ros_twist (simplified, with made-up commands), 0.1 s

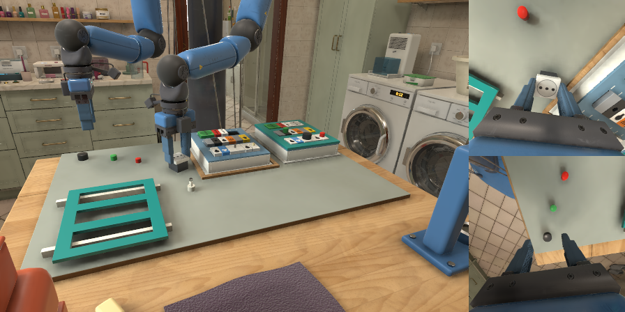R 326 -353 123, 0 0 -100, 98 20 0, 58. L 418 -111 52, 0 0 -100, -61 79 0, 44. Base. Camera 1164 -70 386, -90 14 -41, 14 99 2

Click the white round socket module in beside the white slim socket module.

right_twist: {linear: {x: 0.000, y: 0.000, z: 0.000}, angular: {x: 0.00, y: 0.00, z: 0.00}}
right_gripper: {position: 0.058}
left_twist: {linear: {x: 0.000, y: 0.000, z: 0.000}, angular: {x: 0.00, y: 0.00, z: 0.00}}
left_gripper: {position: 0.028}
cmd_vel: {linear: {x: 0.000, y: 0.000}, angular: {z: 0.00}}
